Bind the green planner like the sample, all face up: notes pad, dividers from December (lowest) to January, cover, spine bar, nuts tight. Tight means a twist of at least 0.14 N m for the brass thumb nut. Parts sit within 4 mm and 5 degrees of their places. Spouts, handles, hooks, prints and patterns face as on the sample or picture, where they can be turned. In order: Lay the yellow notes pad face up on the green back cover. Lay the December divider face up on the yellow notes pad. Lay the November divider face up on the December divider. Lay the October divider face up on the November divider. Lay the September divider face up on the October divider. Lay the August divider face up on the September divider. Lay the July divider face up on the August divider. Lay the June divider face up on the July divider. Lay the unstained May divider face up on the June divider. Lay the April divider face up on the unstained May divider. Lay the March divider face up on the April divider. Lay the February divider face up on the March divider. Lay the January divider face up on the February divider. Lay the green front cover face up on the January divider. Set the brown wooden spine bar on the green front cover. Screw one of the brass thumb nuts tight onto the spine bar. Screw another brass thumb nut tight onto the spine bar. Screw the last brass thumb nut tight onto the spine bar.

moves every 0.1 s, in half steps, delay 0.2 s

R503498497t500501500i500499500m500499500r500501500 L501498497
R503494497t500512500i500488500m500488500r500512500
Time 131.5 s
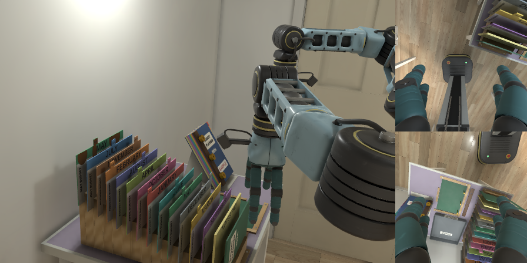C519 R560580510500600500494500400112t519434631i519566631m481566631r481434631e636527517 L534590414500600500506500600112t519566631i519434631m481434631r481566631e546543338

R501486497
R501484497t500511500i500489500m500489500r500511500 L503500497
Rt500511499i500490499m500490499r500510499
Rt500511500i500490500m500490500r500510500
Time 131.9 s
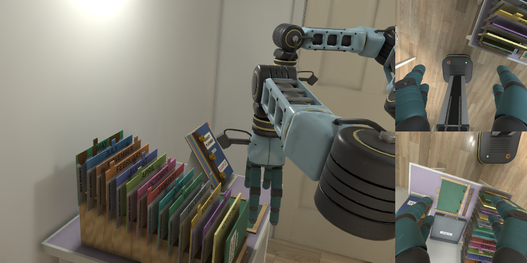C519 R560578510500600500494500400095t519445631i519556632m481556632r481444632e636527517 L534590414500600500506500600112t519566631i519434631m481434631r481566631e546543338

Rt500511500i500489500m500489500r500511500
R504498499t500512500i500489500m500489500r500511500
Rt500512500i500489500m500489500r500511500
Rt500512500i500489500m500489500r500511500
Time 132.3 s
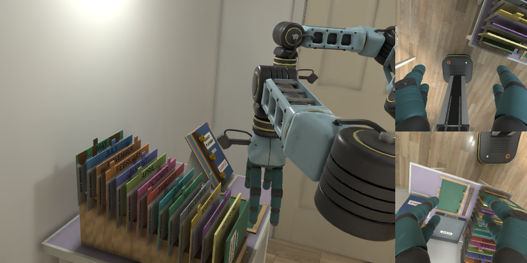C519 R560578510500600500494500400070t519458631i519544631m481544631r481456631e636527517 L534590413500600500506500600112t519566631i519434631m481434631r481566631e546543338

Rt500512500i500488500m500488500r500512500
R501494497t500512500i500488500m500488500r500512500 L501494497
R501484497t500513500i500488500m500488500r500512500e498486501 L501484497e501486502
R503468497t500508500i500487500m500487500r500513500e498470501 L502468499e501470502
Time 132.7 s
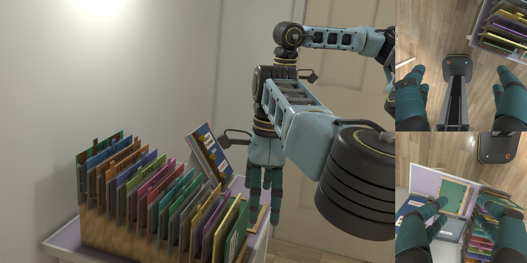C519 R560578510500600500494500400042t519473631i519531632m481531632r481469632e636527517 L534590413500600500506500600112t519566631i519434631m481434631r481566631e546543338

R503450497t500506500i500488500m500488500r500512500e498456501 L504450499e501454502
R503440497t500503500i500494500m500494500r500506500e496452501 L503440497e501446502
R503438497t500503499i500496499m500496499r500504499e496452501 L503438497e501446502
R501446497t500506498i500492497m500492497r500508497e496452501 L501446497e501450502
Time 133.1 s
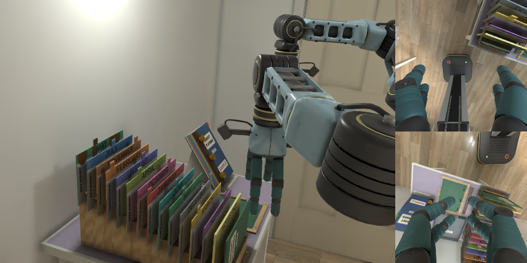C519 R560572510500600500494500400018t519484631i519517632m481517632r481483632e636523517 L534584414500600500506500600112t519566631i519434631m481434631r481566631e546538338

R501450497t500501500i500498500m500498500r500502500e498454501 L501452497e499452503
R501452497e498454501 L501454497e501454502
R503454497i500502501m500502501r500498501e499456503 L503454497e501456502
R503452497e499454503 L503452497e501452502
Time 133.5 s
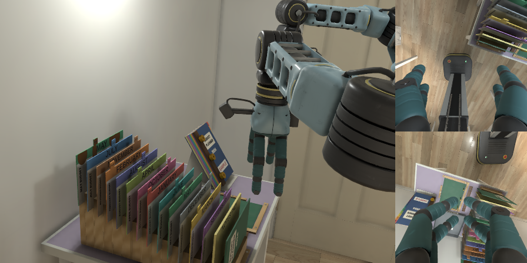C519 R560562510500600500494500400009t519487631i519513630m481513630r481487630e636514517 L534575414500600500506500600112t519566631i519434631m481434631r481566631e546529338

R503450497t500499500e499452503 L503450497e499452503
R503446497e498448501 L503448497e501448502
R501448497e498450501 L504450499e501450502
R501458497e498452501 L502458499e499454503
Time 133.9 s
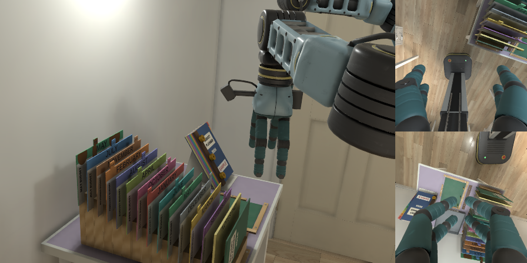C519 R560554510500600500494500400012t519486631i519514631m481514631r481486631e636506517 L534567414500600500506500600112t519566631i519434631m481434631r481566631e546521338

R502472499e499464503 L501472497e499468503
hold
L503496497
R503498497
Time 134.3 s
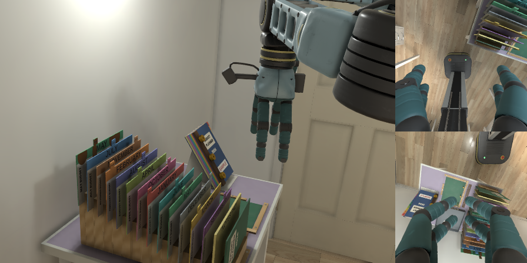C519 R560548510500600500494500400013t519485631i519514631m481514631r481486631e636498517 L534560414500600500506500600112t519566631i519434631m481434631r481566631e546513338

hold
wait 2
B502497500
B506490499
B513481498
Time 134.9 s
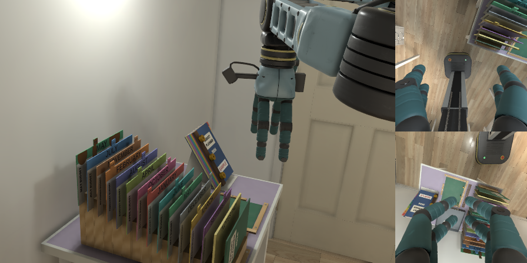C519 R560547510500600500494500400013t519485631i519514631m481514631r481486631e636497517 L534560414500600500506500600112t519566631i519434631m481434631r481566631e546513338

B520471497
B526462496
B530454495
B533449495
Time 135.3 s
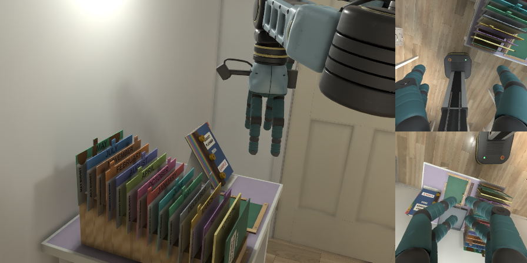C519 R557547516500600500493500400013t519485631i519514631m481514631r481486631e632497525 L531560420500600500507500600112t519566631i519434631m481434631r481566631e541513346

B536446495
B537444494
B537444494
B536446494
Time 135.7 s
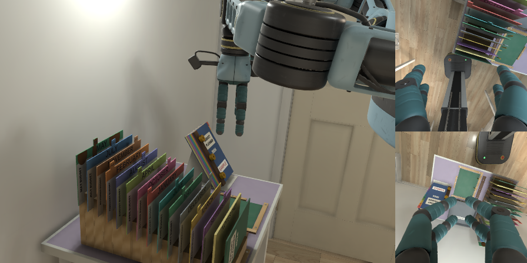C519 R545548541500600500492500400013t519485631i519514631m481514631r481486631e622497546 L518560445500600500508500600112t519566631i519434631m481434631r481566631e528513370

B533450495
B529456495
B525463496
B519471497
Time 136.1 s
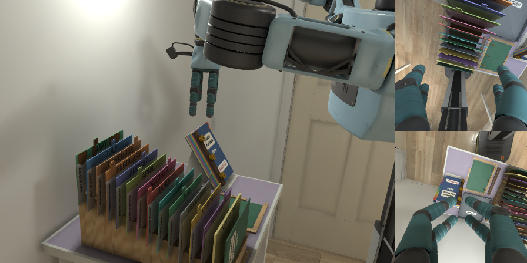C519 R534548567500600500490500401013t519485631i519514631m481514631r481486631e611497571 L505560472500600500510500599112t519566631i519434631m481434631r481566631e514513395

B513480498
B506490499
hold
hold
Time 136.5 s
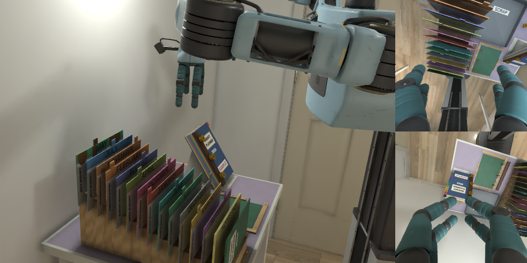C519 R528548581500600500489500401013t519485631i519514631m481514631r481486631e605497584 L498560486500600500511500599112t519566631i519434631m481434631r481566631e506512409

hold
hold
hold
hold
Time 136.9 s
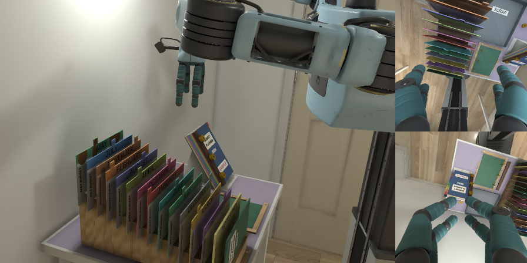C519 R529547580500600500489500401013t519485631i519514631m481514631r481486631e605497585 L498560486500600500511500599112t519566631i519434631m481434631r481566631e506512410

hold
hold
hold
R502506489496500499500
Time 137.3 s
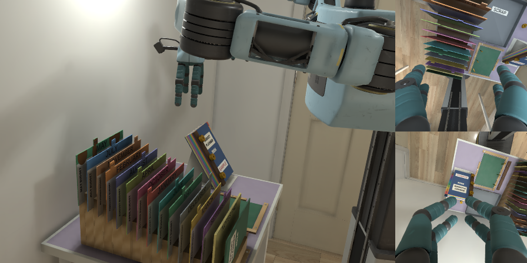C519 R528548582500600500489500401013t519485631i519514631m481514631r481486631e605497585 L498560487500600500511500599112t519566631i519434631m481434631r481566631e506513411

R498532465480498496500
R498572420455500492500e481522513
R499606363424504488500e472534518
R507622307396516481500e464550523
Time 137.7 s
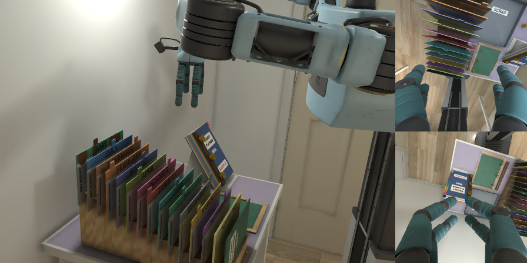C519 R528549580501600496489496401013t519485631i519514631m481514631r481486631e604498585 L498560486500600500511500599112t519566631i519434631m481434631r481566631e506512411

R516616266374536472500
R520594252364560456500
R517574263368582436500
R512566297384598415500
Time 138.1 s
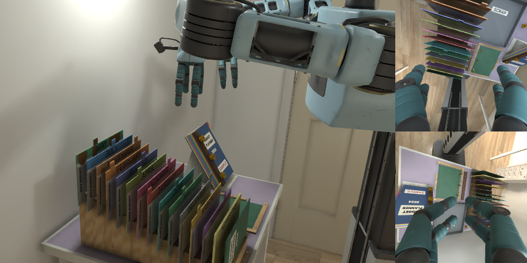C519 R529568550508583445479448417013t519485631i519514631m481514631r481486631e599505589 L498560487500600500511500599112t519566631i519434631m481434631r481566631e506512411

R515576336407602397500
R526592374433594386500
R542602403456576386500
R555596426473556399500
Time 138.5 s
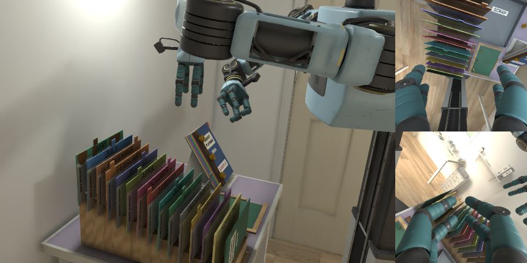C519 R530580512490525404425435491013t519485631i519514631m481514631r481486631e592520592 L498560487500600500511500599112t519566631i519434631m481434631r481566631e506512411

R552574448486536422500
R538544470492518454500
hold
hold
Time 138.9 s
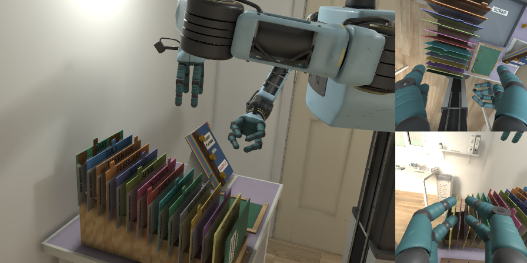C519 R537596498466518408406491533013t519485631i519514631m481514631r481486631e590532591 L498560486500600500511500599112t519566631i519434631m481434631r481566631e506512411

R501500497502500499500
hold
hold
R502508495 L502498487
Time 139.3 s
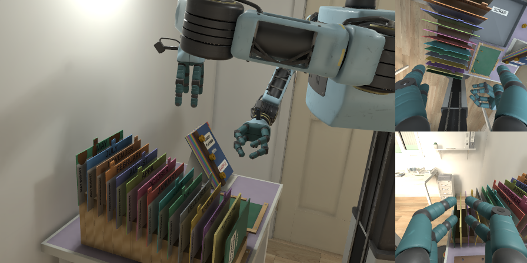C519 R539598497465520409407500536013t519485631i519514631m481514631r481486631e591533591 L498560487500600500511500599112t519566631i519434631m481434631r481566631e506512411

R501520491 L499496473
R499542485 L494492447
R497562480 L492488422
R496584476 L487484396
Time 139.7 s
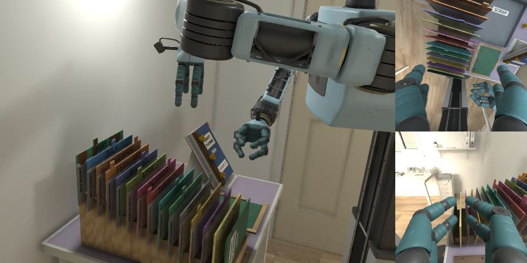C519 R539600497465521409407500536013t519485631i519514631m481514631r481486631e590534591 L498560485500600500511500599112t519566631i519434631m481434631r481566631e506512409

R495594472 L486482380
R495594472 L485480372
R495586472 L484480370
R496570476 L484480370
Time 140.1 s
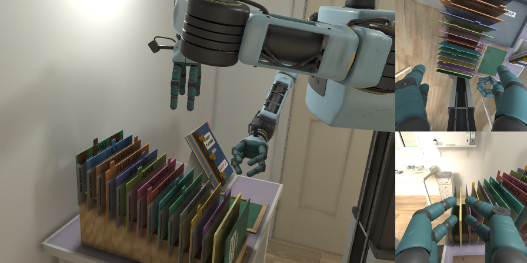C519 R538612493465520409407500536013t519485631i519514631m481514631r481486631e588546587 L495558470500600500511500599112t519566631i519434631m481434631r481566631e507512394

R494554477 L484480370
R495542479 L484480370
R495536480 L483480372
R496530482 L484482381
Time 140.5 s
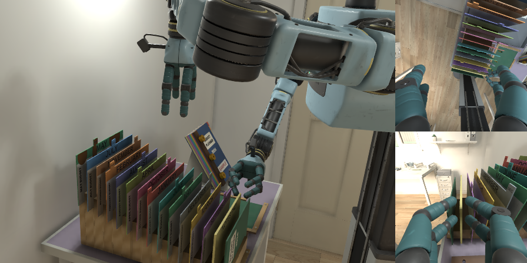C519 R537626489465520408407500536013t519485631i519514631m481514631r481486631e586558581 L492554448500600501511499599112t519566631i519434631m481434631r481566631e513513375

R495526485 L487484395
R496520489 L491488420
R497514492 L496492446
L499494473
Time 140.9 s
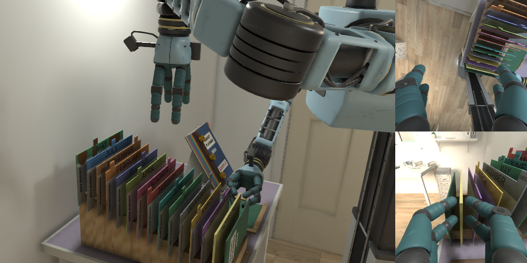C519 R536631486465521409407500536013t519485631i519514631m481514631r481486631e584563578 L489551427500600501511499599112t519566631i519434631m481434631r481566631e523514360

R501504497i500501500
hold
Rt500498501 L501500497
Ri500502501
